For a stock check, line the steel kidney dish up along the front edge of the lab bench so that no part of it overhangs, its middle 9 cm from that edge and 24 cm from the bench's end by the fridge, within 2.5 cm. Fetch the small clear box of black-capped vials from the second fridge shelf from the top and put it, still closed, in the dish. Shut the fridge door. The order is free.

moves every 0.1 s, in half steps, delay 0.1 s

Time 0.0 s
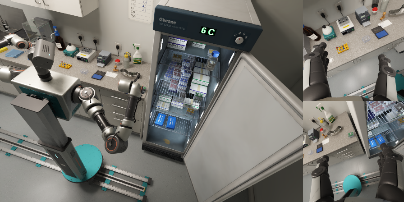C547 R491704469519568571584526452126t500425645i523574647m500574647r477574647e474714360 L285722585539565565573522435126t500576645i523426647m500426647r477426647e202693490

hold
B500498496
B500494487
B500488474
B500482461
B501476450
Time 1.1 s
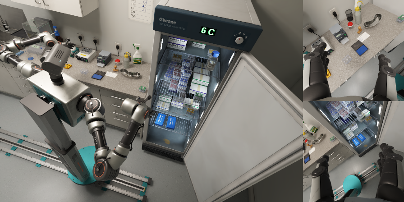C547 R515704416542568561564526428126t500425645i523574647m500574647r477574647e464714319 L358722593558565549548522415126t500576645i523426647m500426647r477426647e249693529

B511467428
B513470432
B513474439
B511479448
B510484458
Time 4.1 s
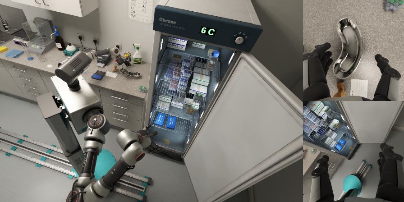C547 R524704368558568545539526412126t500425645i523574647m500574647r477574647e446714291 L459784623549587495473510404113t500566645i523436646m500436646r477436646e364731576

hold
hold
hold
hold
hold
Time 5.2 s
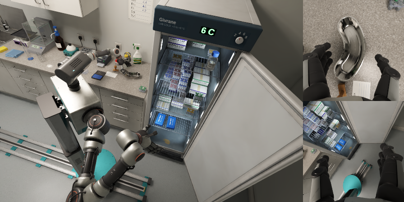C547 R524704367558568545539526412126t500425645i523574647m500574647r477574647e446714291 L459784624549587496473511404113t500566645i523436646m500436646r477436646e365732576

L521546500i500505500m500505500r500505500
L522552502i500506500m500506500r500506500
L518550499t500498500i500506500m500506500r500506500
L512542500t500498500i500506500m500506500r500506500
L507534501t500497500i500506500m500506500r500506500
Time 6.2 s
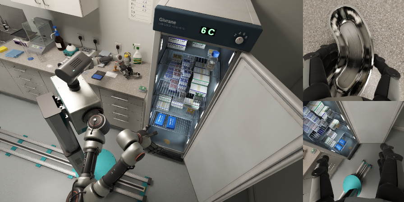C547 R524704367558568545539526412126t500425645i523574647m500574647r477574647e446714291 L465802624549587495472511405084t500555645i523453646m500453646r477453646e374739573

Lt500495500i500505500m500505500r500505500
Lt500499500i500500501m500505500r500505500
Lt500501500i500499500m500505500r500505500
Lm500505500r500500501
Lm500505500r500499500
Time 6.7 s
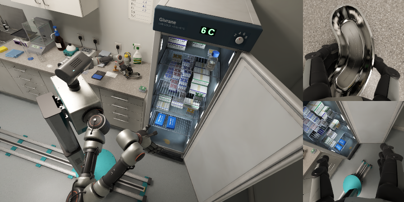C547 R524704367558568545539526412126t500425645i523574647m500574647r477574647e446714290 L465802624549587496472511405075t500554645i523454647m500461646r477460646e374739573

Lm500505500
Lt500494500i500501500m500500501r500501500
Lt500486500i500505500m500503500r500505500
Lt500477499i500509500m500508499r500509499
Lt500474498i500514500m500513498r500513499
Lt500477498i500515499m500514497r500513499
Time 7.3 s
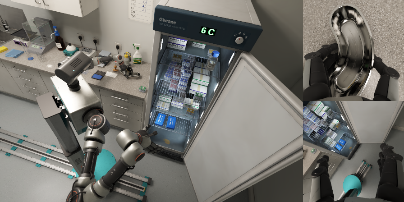C547 R524704367558568545539526412126t500425645i523574647m500574647r477574647e446714290 L465802624549587496472511405068t500548645i523454647m500463647r477460646e374739573

L500496500t500477498i500516499m500515497r500513499
L500484500
L500470500
L500456500
L500450500
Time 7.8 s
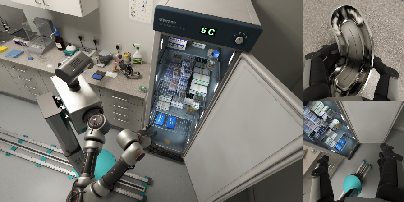C547 R524704368558568545539526412126t500425645i523574647m500574647r477574647e446714291 L465796624549587496472511404067t500548645i523455647m500463647r477461646e373736574

L500456500
L500470500
L500484500
hold
hold
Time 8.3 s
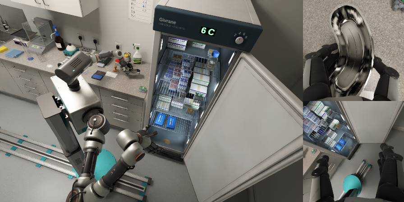C547 R524704367558568545539526412126t500425645i523574647m500574647r477574647e446714291 L465789624549587495472511404067t500548645i523455647m500463647r477461646e371733575

L496500477
L494500451
L487498427
L486498412500498500500
L485498403e443488500
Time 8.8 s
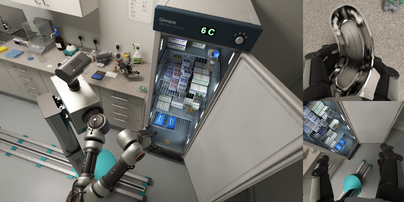C547 R524704367558568545539526412126t500425645i523574647m500574647r477574647e446714291 L463789607549587497474511404067t500548645i523455647m500463647r477461646e360733575

L486500400e450484500
L486502400498500501500
L485502403497498499500
L487512414
L489526431498500501500
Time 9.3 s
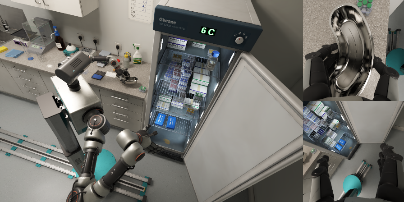C547 R524704367558568545539526412126t500425645i523574647m500574647r477574647e446714291 L459790583550587497475511404067t500548645i523455647m500463647r477461646e349730574

L493536458
L498542483
L500542496
L500536500
L500520500
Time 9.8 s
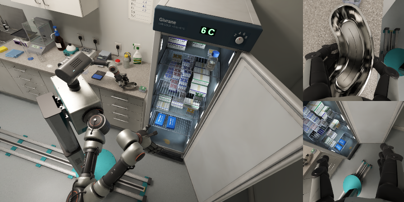C547 R524704368558568545539526412126t500425645i523574647m500574647r477574647e446714290 L459801577549587497475510404067t500548645i523455647m500463647r477461646e349734573

hold
hold
hold
R512502526496496500500t500502500i500498500m500498500r500498500 Lt500483499i500512499m500511498r500509500
R525502550492492502500t500508500i500492500m500492500r500492500 L500498500t500494500i500504500m500504500r500503500
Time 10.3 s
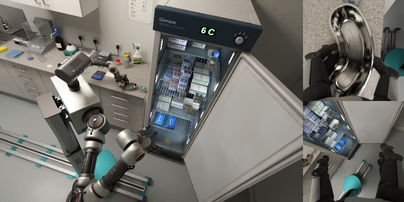C547 R525704369557568545540525412126t500425645i523573647m500573647r477573647e449712290 L459802577549587497475511404067t500548645i523455647m500463647r477461646e349735573

R539504575489490504500t500512500i500488500m500488500r500488500 L501498502t500501500i500499500m500499500r500499500
R548506592486488503500t500511500i500489500m500489500r500489500 Lt500501500r500499500
R550508600485486501500t500509499i500489499m500489499r500489499 Lt500501500i500498500m500498500r500499500
R548508599485486501500t500507499i500489499m500489499r500489499 Lt500501500i500498500m500498500r500498500
R545510598488486502500t500506500i500496500m500496500r500496500 Lt500504500i500494500m500492500r500493500
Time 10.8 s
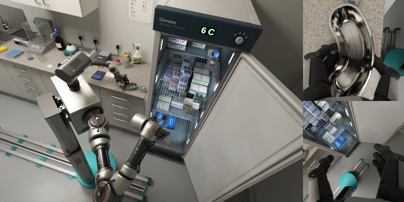C547 R537706393550576542550514414097t500440645i523555647m500555647r477555647e484698298 L459801577549587497475510404073t500551644i523452647m500461647r477458646e349734573

R547512598488486502500t500506500i500496500m500496500r500496500 Lt500511500i500488500m500483500r500483500
R549516597487484501500t500502500 Lt500518500i500485500m500479500r500479501
R547518598488484500500t500509501i500490500m500490500r500490500 L500496500t500518500i500484500m500481500r500481500
R547518598490484499500t500501499i500499500m500499500r500499500e590506594 L500474500t500507501i500491500m500487499r500489500
R549520597490484499500t500504500i500498500m500498500r500498500 L499448498t500502500
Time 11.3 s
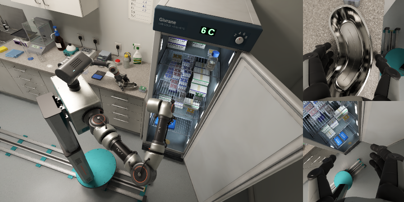C547 R550711420542581540562506422083t500447646i523548647m500548647r477548647e518700323 L459799577549587497475510404115t500569645i523433647m500436647r477434647e349733573

R548522592492482498500t500501499i500503500m500503500r500503500 L492428498
R550526591493482499500 L483418498496498500500
R550526591495482498500 L464414506490496503500m500499500
R550528591496482497500 L446416514486494503500
R550530591498482496500 L432422517486490503500
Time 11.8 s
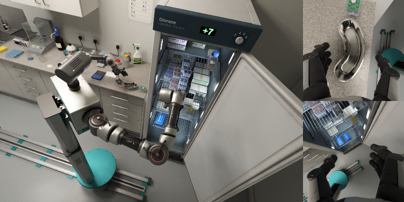C547 R563718446535584541575501433085t500448645i523550647m500550647r477550647e533703347 L451777578548587493478505403117t500568645i523433647m500433646r477433646e340723574

R551532588500480496500e526510572 L427424517486488503500
R552532586501480497500 L425426516486488503500
R553534585503480496500 L423428517488486502500
R554540586503480496500 L421430518490484503500
R553540585504480495500 L420432517492484502500
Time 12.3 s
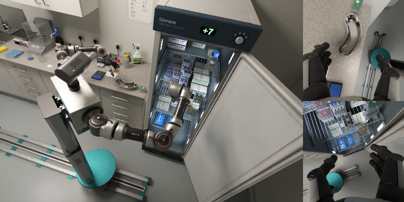C547 R577728471528584546586500449085t500448645i523550647m500550647r477550647e539707369 L430757583547588490491493401118t500568645i523433647m500433646r477433646e322708569

R554542582507480496500 L417436516494484501500
R554542582507478496500 L415438515496484500500
R555542579509478495500 L413440516496484502500
R552544574509480495500 L413442516498484501500
R542536557507486496500 L411444517502482499500e440448433
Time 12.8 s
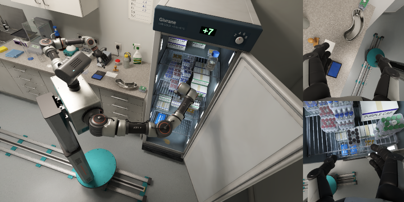C547 R592741496518581557595501469085t500448645i523550647m500550647r477550647e539713392 L404738588548588496509490401118t500568645i523433647m500433646r477433646e304690554

R532524537507490496500 L408446516504482500500
R519510517 L407450513504480500500
L407452513507480501500
L407454513509482500500
L412460514509482500500
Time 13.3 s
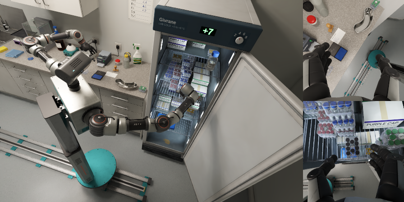C547 R595743500517579559596500472085t500448645i523550647m500550647r477550647e538715399 L381726592548587509525496403118t500568645i523433647m500433646r477433646e289679533

L432470513507484501500
L452480508505490502500
L475490505503496501500
hold
hold
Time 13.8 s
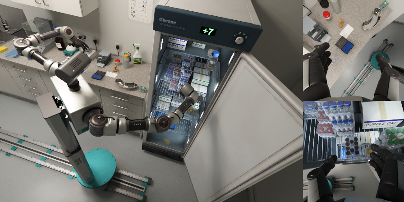C547 R595743500517579559596500472085t500448645i523550647m500550647r477550647e538715399 L369721593547587517533500406118t500568645i523433647m500433646r477433646e285677523

hold
hold
hold
R500498500
hold
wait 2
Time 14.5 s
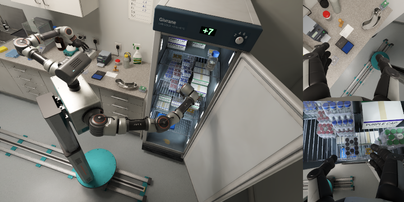C547 R595743500517579559596500472085t500448645i523550647m500550647r477550647e538714399 L370721594547587516533500406118t500568645i523433647m500433646r477433646e285677524

R502514512t500506500i500495500m500495500r500495500
R504528523500498500500
R507540533i500495500m500495500r500495500
R510546535i500495500m500495500r500495500
R508546532i500495500m500495500r500495500
R507540526i500495500m500495500r500495500
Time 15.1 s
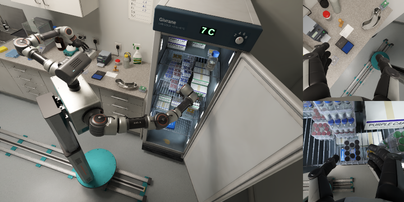C547 R597753507516579559596500473073t500453645i523544647m500544647r477544647e535717409 L370721594547587516533500406118t500568645i523433647m500433646r477433646e285677524

R505532518t500503500i500495500m500495500r500495500
R504526511i500495500m500495500r500495500
R501514506t500505500i500495500m500495500r500495500
Rt500505500i500495500m500495500r500495500
Rt500505500i500495500m500495500r500495500
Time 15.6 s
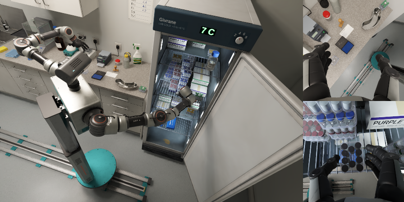C547 R597759511517579559596500473063t500457645i523537647m500537647r477537647e534719414 L370721594547587516533500406118t500568645i523433647m500433646r477433646e285677524

Rt500505500i500495500m500495500r500499500
Rt500505500i500495500m500495500r500502500
Rt500505500i500495500m500495500r500502500
Rt500499500i500495500m500499500
Rt500499500i500499500
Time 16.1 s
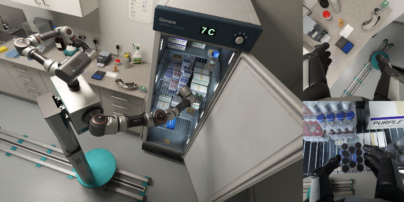C547 R598759511517579559596500473053t500461645i523531647m500532647r477536647e534719413 L370721594547587516533500406118t500568645i523433647m500433646r477433646e285677524

Rt500505500i500499500m500498500r500498500
Rt500510498i500497499m500496499r500495499
Rt500513498i500495499m500494499r500494499
hold
Rt500511499i500493499m500491499r500496500
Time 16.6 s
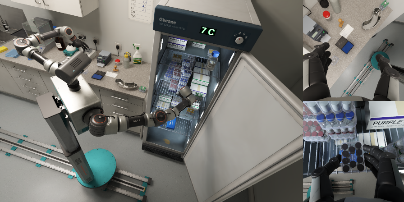C547 R598759511517579559596500473052t500463645i523531647m500533647r477532646e534719413 L370721594547587516533500406118t500568645i523433647m500433646r477433646e285677524

R499496498
R498478492
R495460478
R486458450
R477466421
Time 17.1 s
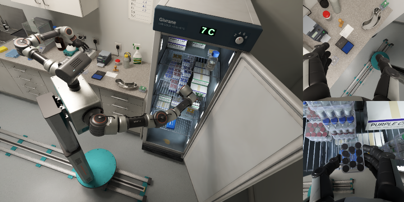C547 R595752503517579559596499473051t500463645i523530647m500532647r477532646e536718405 L370721594547587516533500406118t500568645i523433647m500433646r477433646e285677524

R470474407
R462480407
R445490416
R427498430
R415502442
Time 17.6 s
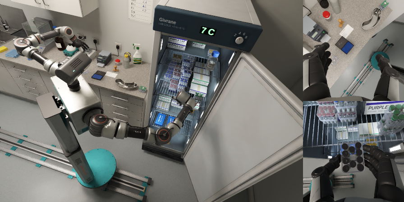C547 R583748482518578559596499472051t500463645i523530647m500532647r477532646e538720374 L370721593547587516533500406118t500568645i523433647m500433646r477433646e285677524

R409504447499498503500
R407508451499496503500
R408508453
R408508453
R408508453
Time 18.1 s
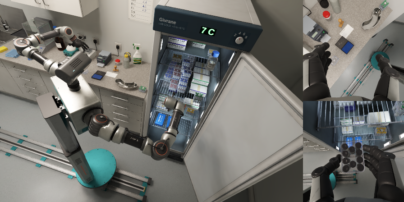C547 R558750468517579559596499473051t500463645i523530647m500532647r477532646e534720354 L370721593547587516533500406118t500568645i523433647m500433646r477433646e285677524

R407508451499496503500
R407508451
R410506453
R416506455
R435506465501498502500
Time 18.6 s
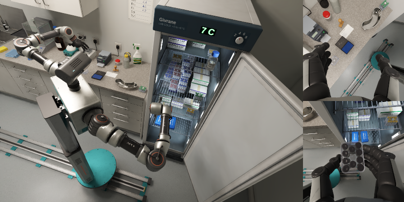C547 R534752455516579560597499475051t500463645i523530647m500532647r477532646e527717338 L370721593547587516533500406118t500568645i523433647m500433646r477433646e285677524

R455504477
R475504488498498501500
R492502498498498501500
hold
hold
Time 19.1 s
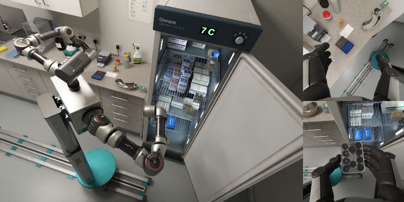C547 R528753452515579560597500476051t500463645i523530647m500532647r477532646e525716335 L370721594547587516533500406118t500568645i523433647m500433646r477433646e285677524

B499501501
B496506509
B489515523
B481526539
B475536552
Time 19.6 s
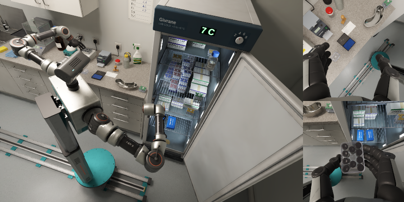C547 R520753462510579561598501482051t500463645i523530647m500532647r477532646e524716346 L353720593545587520539501408118t500568645i523433647m500433646r477433646e272677519

B472544561
B472549567
B473551569
B477550566
B482545558
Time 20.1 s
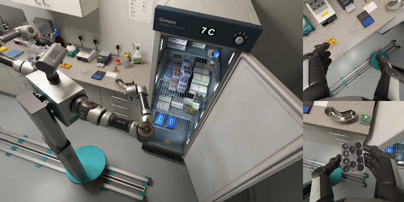C547 R476752503496579561600500507051t500463645i523530647m500532647r477532646e510716391 L282721589540587530561500420118t500568645i523433647m500433646r477433646e223677496

R504500498 B488537547
B493526534
B496514518
hold
hold
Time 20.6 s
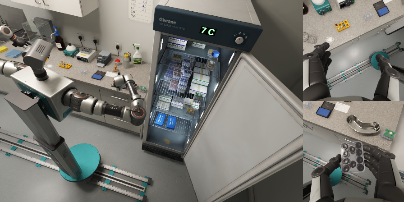C547 R455752519489579560598500518051t500463645i523530647m500532647r477532646e502716412 L253721583536587534569500427118t500568645i523433647m500433646r477433646e205677484

hold
hold
hold
hold
hold
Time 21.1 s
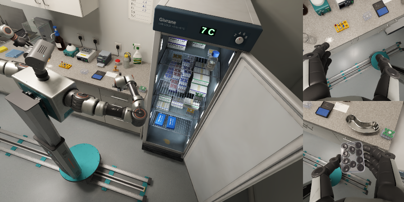C547 R456752519489579560598500518051t500463645i523530647m500532647r477532646e502716411 L253721583536587534569500427118t500568645i523433647m500433646r477433646e205677485

hold
hold
hold
R487504523497494499500
R476512547496486500500
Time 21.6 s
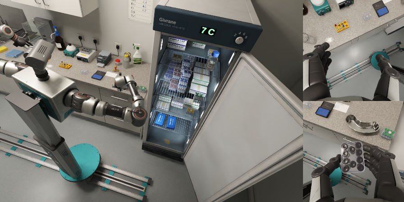C547 R455753520488579560598500520051t500463645i523530647m500532647r477532646e502717414 L254721583536587534569500427118t500568645i523433647m500433646r477433646e205677485

R467520573493480499500
R461524587491476500500
R455528593493474499500
R452530591496474500500
R450532587497474499500
